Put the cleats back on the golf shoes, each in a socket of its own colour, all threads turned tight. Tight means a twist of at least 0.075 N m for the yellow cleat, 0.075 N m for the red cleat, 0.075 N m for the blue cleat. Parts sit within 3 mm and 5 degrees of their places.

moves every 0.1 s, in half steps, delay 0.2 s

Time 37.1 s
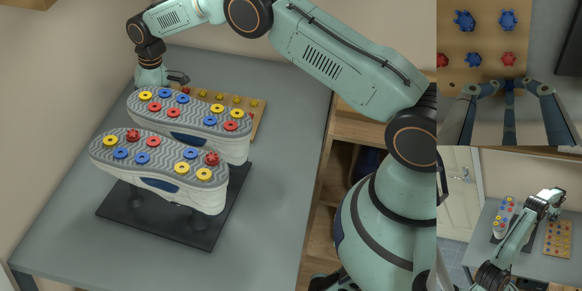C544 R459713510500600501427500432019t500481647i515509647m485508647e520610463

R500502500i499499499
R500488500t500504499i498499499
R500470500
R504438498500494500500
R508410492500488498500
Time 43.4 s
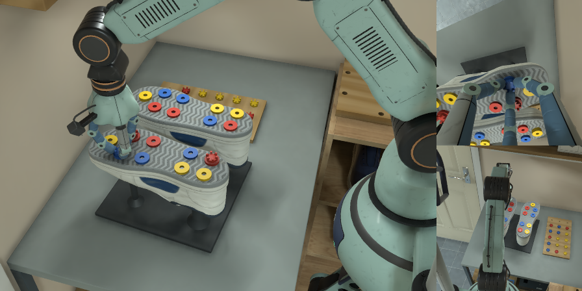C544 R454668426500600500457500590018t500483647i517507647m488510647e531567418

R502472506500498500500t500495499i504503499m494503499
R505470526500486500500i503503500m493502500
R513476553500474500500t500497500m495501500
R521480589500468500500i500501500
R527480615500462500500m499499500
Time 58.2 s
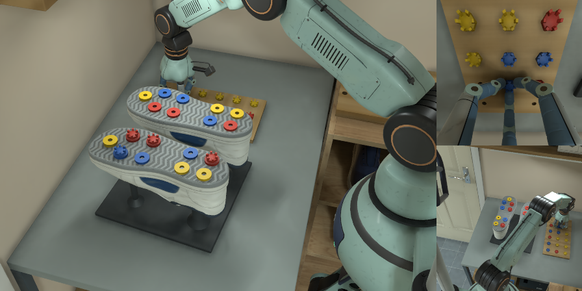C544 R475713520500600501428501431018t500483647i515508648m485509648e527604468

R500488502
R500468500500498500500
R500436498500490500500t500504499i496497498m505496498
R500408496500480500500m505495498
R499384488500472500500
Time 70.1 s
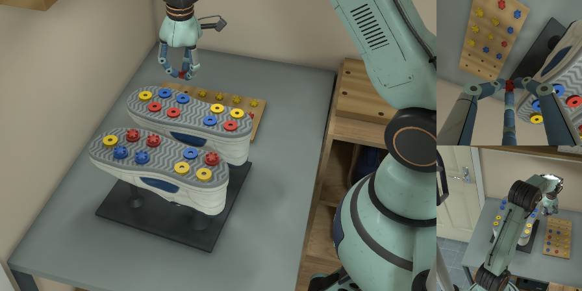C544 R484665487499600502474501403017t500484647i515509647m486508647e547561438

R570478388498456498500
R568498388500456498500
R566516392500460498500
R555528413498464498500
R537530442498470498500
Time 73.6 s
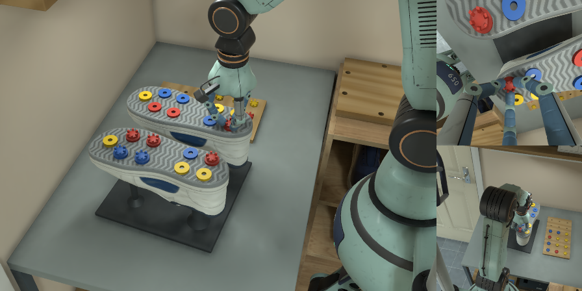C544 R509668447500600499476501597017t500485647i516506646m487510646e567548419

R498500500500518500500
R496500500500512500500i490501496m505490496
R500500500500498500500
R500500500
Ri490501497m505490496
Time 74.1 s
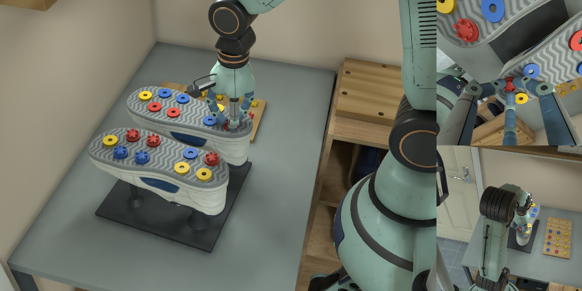C544 R509668447500600499490501599017t500484647i516507646m487510646e567548419

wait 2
Rt500505498i493499498m505493497
R500496500t500502499i497500499m502497499
R500484500t500499500i501501500m499500500
R498472504500498500500t500497500i502502500m497501500
R495458522500484500500t500495500i504502500m496502500
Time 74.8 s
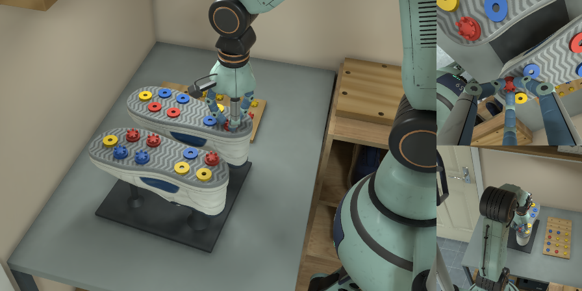C544 R509667447500600499488501599018t500484647i516507647m486510647e568548419

R493454547500466500500t500493500i504503500m494503500
R485466581500452500500
R478486607500442500500i501502500m497500500
R475512618500436498500
R475534618502430498500
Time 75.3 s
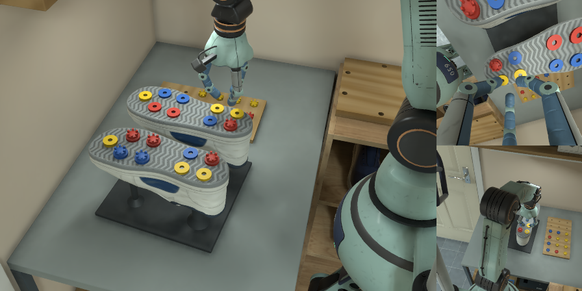C544 R504658466500600499450501587030t500477647i520511647m481512647e566549423

R477550614502424500500
R478560609502420502500
R480568605502420502500
R480576601502418500500
R479580595502420500500
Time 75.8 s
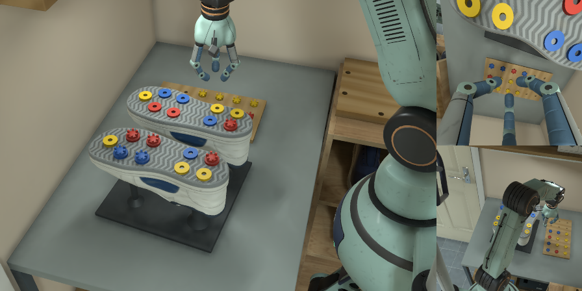C544 R499671494500600499408501539030t500477647i520511647m480511647e550561443

R479586593502420502500
R481590589502422502500
R481590583502428502500
R482588577502434502500
R486584567502438502500
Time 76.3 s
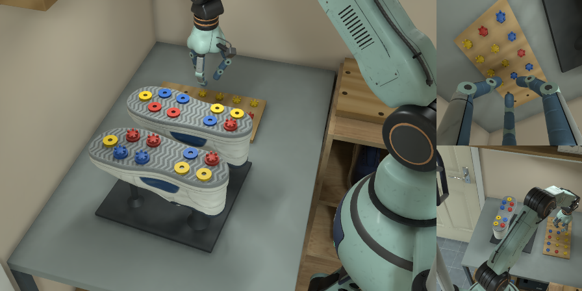C544 R494694519500600499405500469030t500477647i520511647m480511647e539583464

R491566547502446500500
R494546528502456500500
R495524512502474502500
hold
hold
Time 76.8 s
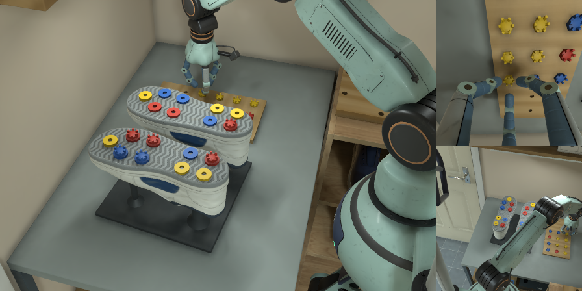C544 R491709530500600499427500431030t500477647i520511647m480511647e536598473

hold
R498512498
R498524496500498498500
R500526498
R500518500
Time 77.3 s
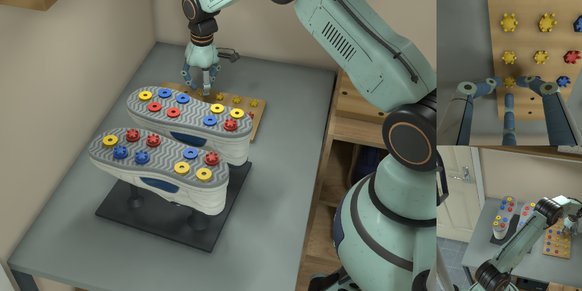C544 R491712530500600500428500430030t500477647i520511647m480511647e535600473

R500510500
hold
hold
Rt500506500i496498500m504498500
hold
Rt500506500i496498500
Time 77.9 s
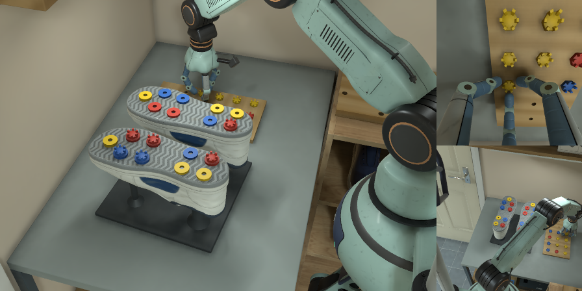C544 R491714530500600500428500430029t500477647i520511647m481511647e534601474

R500502500500500500500t500506500i495498500m504497500
Rt500506500i496498500m504497500
Rt500504500i495498500m504497500
Rt500500499i494497499m500500499
Rt500505498i496498498m505497498
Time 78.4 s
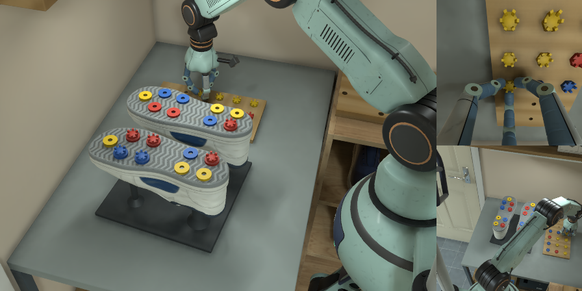C544 R491713530500600500428500430018t500484648i515509648m485509648e535601474

R500496498t500506497m505497497
R500482500t500506498
R500454494500496500500
R501426480500486500500i496497498
R502404460500476500500
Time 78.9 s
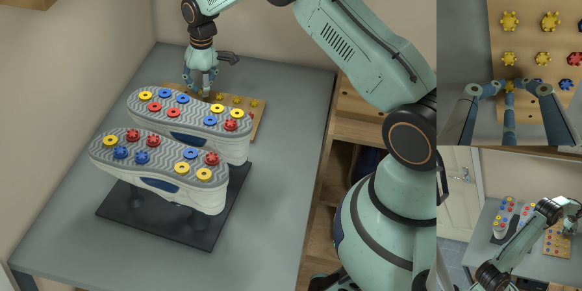C544 R491707529500600500430500428017t500485647i515509647m485509647e535598473

R503394442500470500500
R502394428500468500500
R501402416500464500500
R503408406500460498500
R504416398498458498500
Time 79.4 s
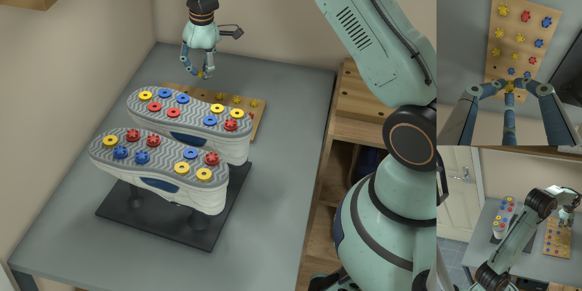C544 R492682513499600501451501413017t500485647i515509647m485509647e542575457

R504426392498456498500
R504436388498456498500
R503442382498454498500
R503452378498454500500
R503462376498454500500
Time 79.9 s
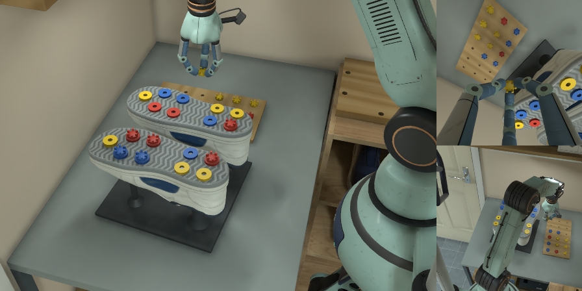C544 R493662483500600501490501400017t500485647i515509647m485509647e552557436

R504470370498452498500
R504480368498454498500
R502490368498456500500
R502498370498458500500
R502506368498458500500
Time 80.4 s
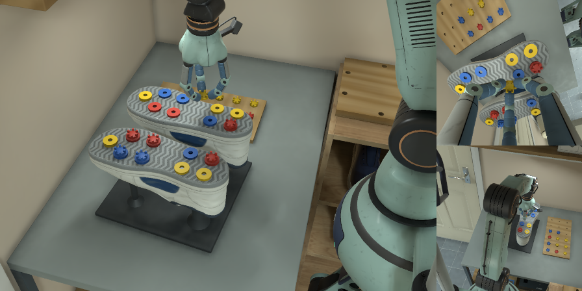C544 R494655449499600501532501405017t500485647i515509647m485509647e564549420

R503516374498462498500
R503524380498466498500
R502528402498470500500
R500526432498472500500
R500520462498480500500
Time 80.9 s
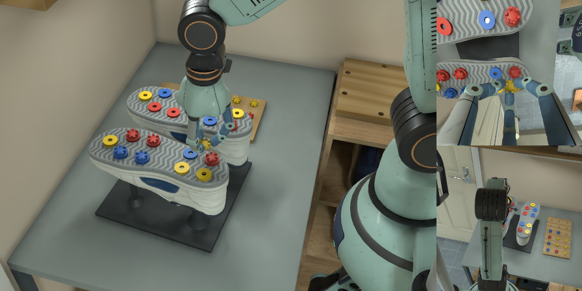C544 R496661415499600501564501423017t500485647i515509647m485509647e567548413

hold
hold
R500500500
Rm504496498
R498508500t500507497i492495495m507494496
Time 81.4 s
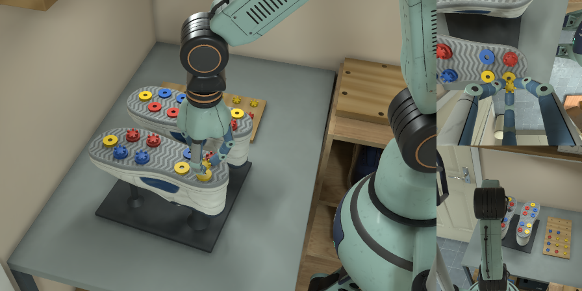C544 R495662412499600500569501427017t500485647i515509647m485509647e566548412

R498522502i491495495m508493496
R498528504
R498522502
R500512500500510500500i493495497
R500504500500528500500
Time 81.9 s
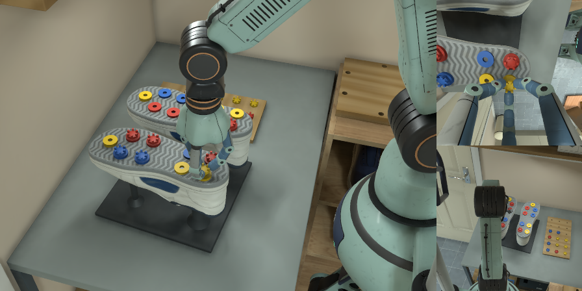C544 R495667412500600500568501427016t500485647i514508646m485508647e562549412

R500502500500558500500
R500502500500590500500
R500502500500610502500
R502502500500614502500
R502502500498616500500
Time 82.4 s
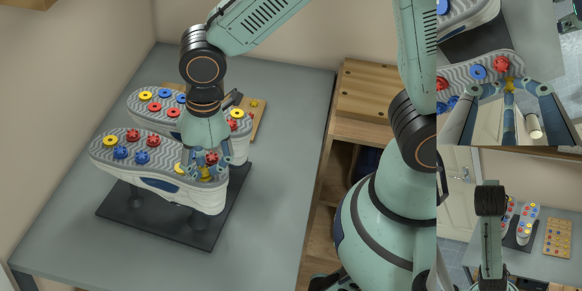C544 R495668412499600501501501400016t500485647i515508647m485508647e562549412

R500502498498616500500
R500502498500616500500
R502502498500616500500
R502502498500618500500
R500502498500618500500
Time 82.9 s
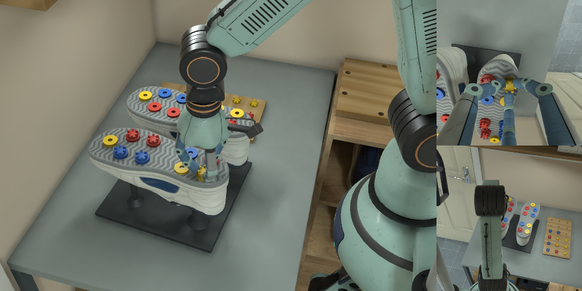C544 R495668412500600501418500443016t500485647i514508647m485508647e562549412

R500502498500616500500
R500502498500610502500
R500502498500602502500
R500502498500588500500
R500502498498572500500
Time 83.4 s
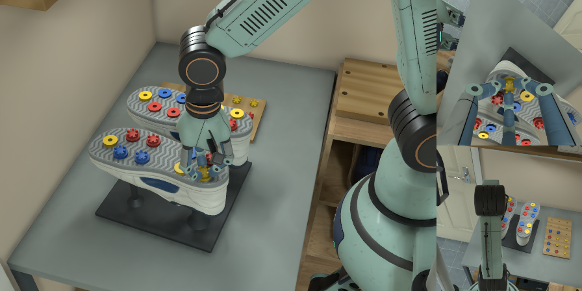C544 R495668412500600501409500542016t500485647i514508647m485508647e561549412

R500502498500556500500
R500502498500546500500
R500502498500542500500i491498496
R500502498500532500500
R498500498500522500500t500507497i490499497m506490496
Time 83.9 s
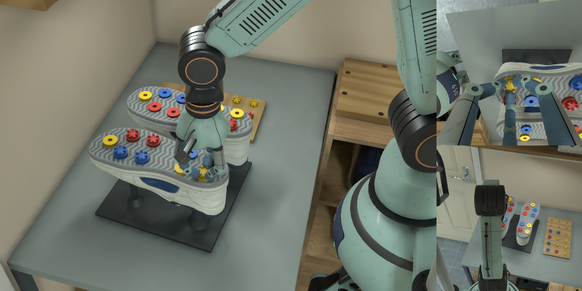C544 R496668412501600500443501582017t500485647i516506647m487511647e561550412

R498500498500516500500
R498502498500512502500i490500497m505489496
R500500500500500500500
hold
Ri490501496m505489496
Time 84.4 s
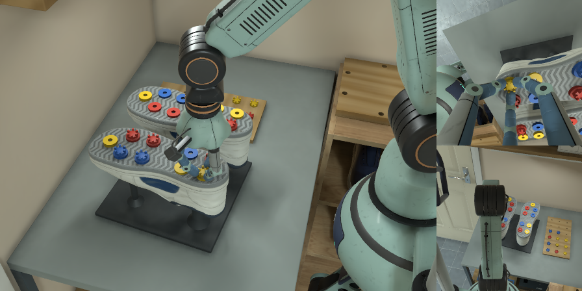C544 R496668412501600500453500589017t500485647i516507647m487511647e561549412

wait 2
Ri491499497m506493496
R500496500t500503499i496500499m502495499
R500484500t500499500i501500500m499500500
R498470504500498500500t500497500i502501500m497501500
R497458524500488500500t500495500i504502500m496503500
R497452550500478500500t500492500i505504500m495503500
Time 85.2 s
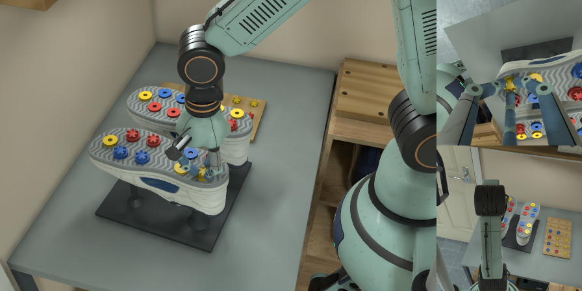C544 R495666412501600500452501588017t500485647i516507647m486510647e563549412

R495456582500470500500i503503500m496501500
R492464609500464500500
R491476623502460500500i500501500
R489486629502456500500
R489498629502452498500m499499500
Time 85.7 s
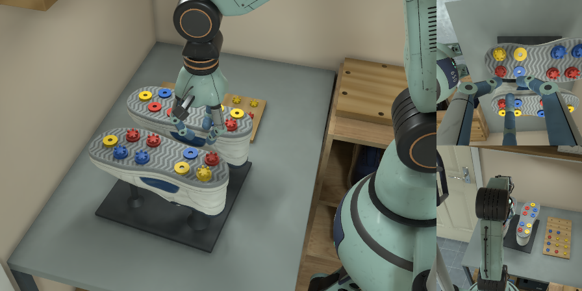C544 R494655432500600499432501573030t500477647i520511647m481512647e566548416

R491508627502448498500
R491518627502446500500
R491526627502446502500
R491538625502446500500
R491548619502444500500
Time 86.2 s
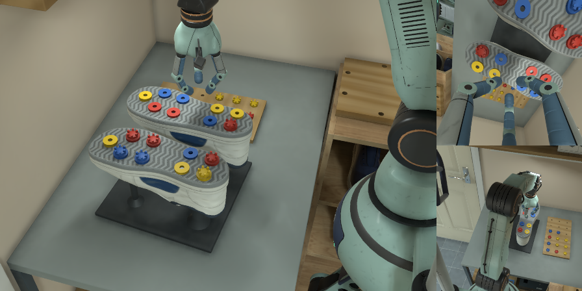C544 R491656466500600500406501534030t500477647i520511647m480511647e556554429

R491560615502444500500
R492570607502446500500
R492584599502446500500
R493594589502448502500
R493604579502450502500
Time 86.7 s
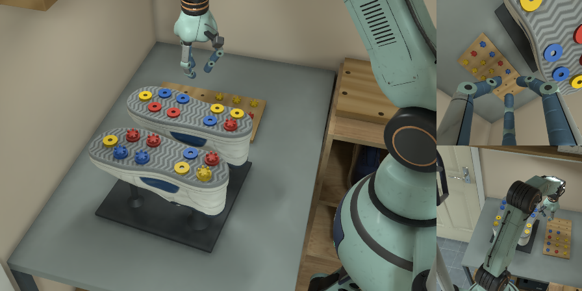C544 R489670497501600500401500484030t500477647i520511647m480511647e544568448

R494610564502454500500
R495612548502458500500
R496608534502460502500
R499584518500466502500
R500558506500472500500
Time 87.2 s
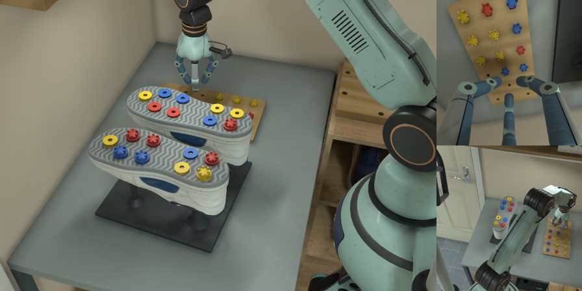C544 R487698515500600500417500444030t500477647i520511647m480511647e535587464

R500528502502484500500
R498510500
hold
R500502498500500500500
hold
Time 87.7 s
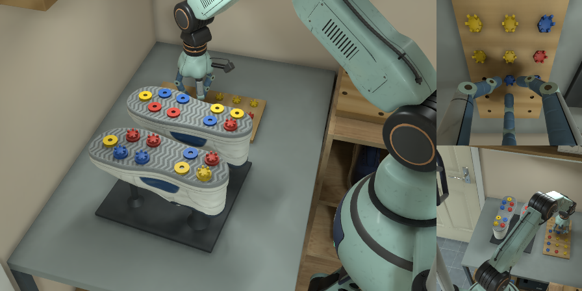C544 R487708517500600500428500431030t500477647i520511647m480511647e533592466

R500514498
R500526498
R500526500
R500518500
R500510500
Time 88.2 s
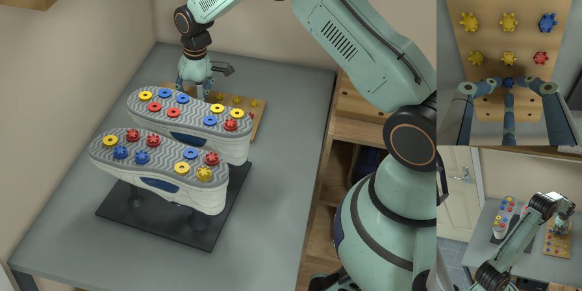C544 R487713516500600500428500431030t500477647i520511647m480511647e532595467

hold
Ri500501500
hold
Rt500506500i495498500m505498500
hold
Rt500506500m505497500
Rt500506500i495497500m505497500
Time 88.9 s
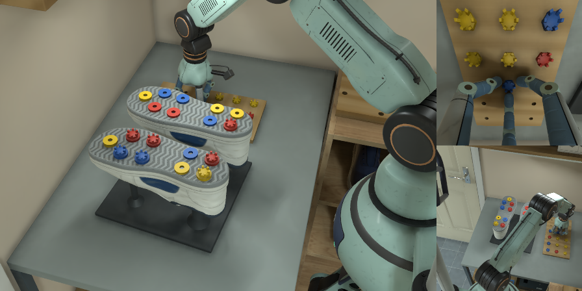C544 R487713516500600500428500431027t500479647i519511647m481511647e532595467

Rt500506500i495497500m505497500
Rt500501499m501499499
Ri494497499
Rt500506497i494497497m506496497
R500504500
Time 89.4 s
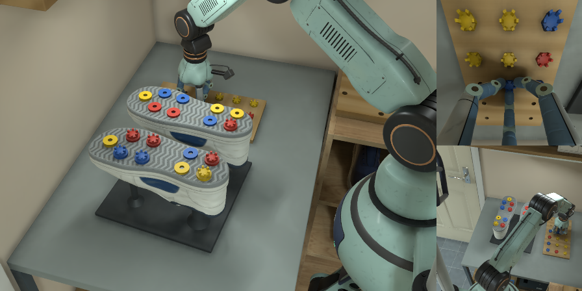C544 R487713516500600500428500431019t500483647i515508648m485509647e532595467

R500490502
R500472500500498500500m506497498
R500442492500490500500
R499416484500480500500
R500396470500472500500
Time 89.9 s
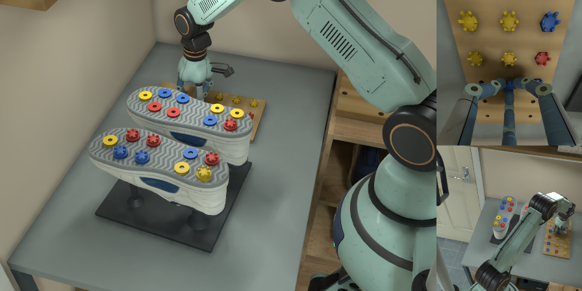C544 R487709516500600500429500429017t500485647i515508647m485509647e533591465

R502390458500468498500
R501394444500466498500
R500400434498462498500
R500406424498458498500
R499414412500456500500
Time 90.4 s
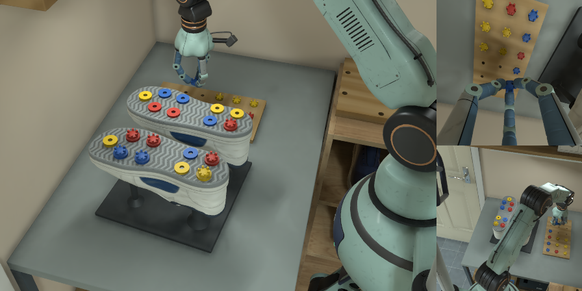C544 R487681505500600501452500412017t500485647i515508647m485509647e541571451

R500426402500454500500
R502438396498454498500
R500450388498454498500
R499462382498454498500
R501476378498454498500
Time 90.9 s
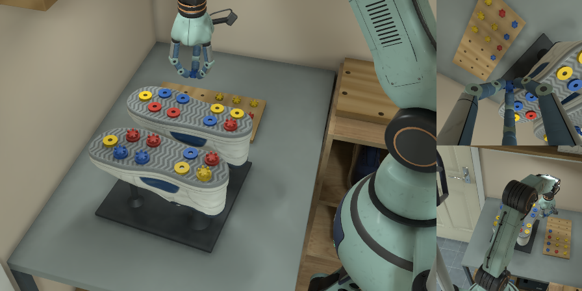C544 R488661480500600501492501400017t500485647i515508647m485509647e551557433

R501488380498456500500
R499498378498458500500
R499508378498458500500
R499518386498462500500
R500526400498466500500
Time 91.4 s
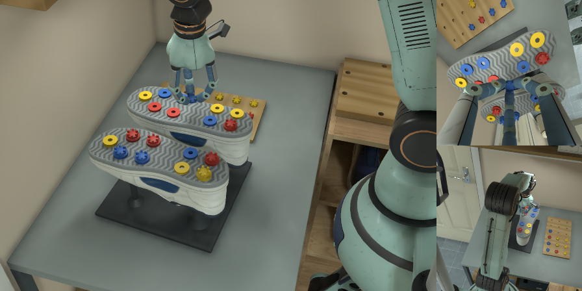C544 R488657447500600501533501406017t500485647i515508647m485509647e559551420

R500526426498470498500t500505499m506495497
R499522454498476500500
R501514480498488500500
R500504494
R500500500500500500500
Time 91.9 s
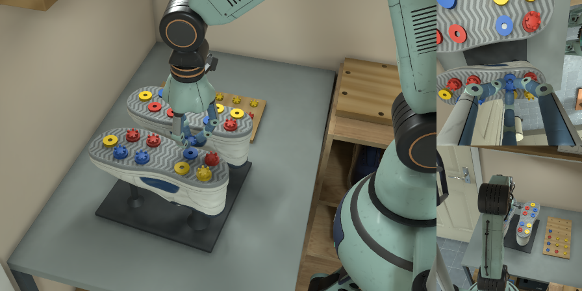C544 R489663426500600501558501418017t500485648i515508647m485509647e559550416

R500500500
hold
R498502500
R496510502
R496518502
R498518502498500500500
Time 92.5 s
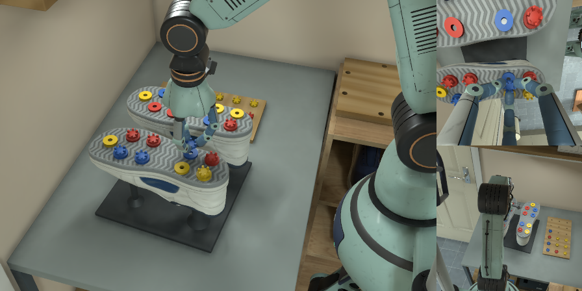C544 R488664426500600501558500418017t500485648i515508647m485509647e558551416

R498514502
R500510500
R500508500
hold
hold
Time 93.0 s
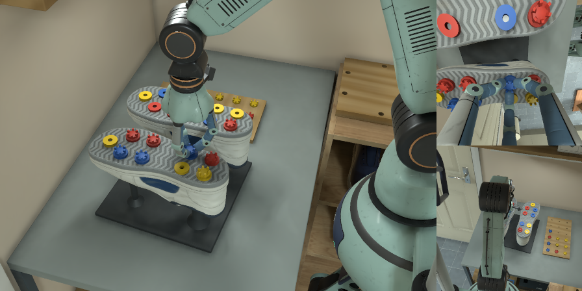C544 R488667426500600500558500418017t500485648i515509647m486508647e556552416

hold
Rt500506497i493495496m507495496
R498502500t500508496i491494495m509494495
Ri490494495
R500502500500502500500
R500502500500518500500
R500502500500542500500
R500502500500574500500
R500502500500602500500
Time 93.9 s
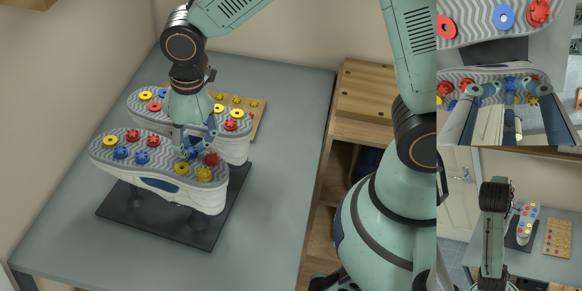C544 R488667426500600500545500411016t500485647i515508647m486509647e556552416

R500502500500614500500
R500502500500616500500
R500502500500618500500
R502502500500616500500
R502502500500616502500
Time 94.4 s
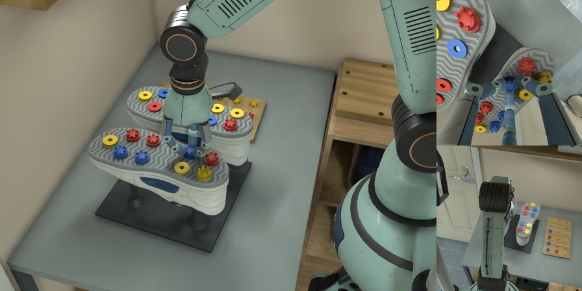C544 R488668427500600500456500410016t500485647i515508647m486508647e556552416

R500502498500618502500
R500502498500616500500
R500502498500616500500
R500502498500612500500
R500502498500606502500
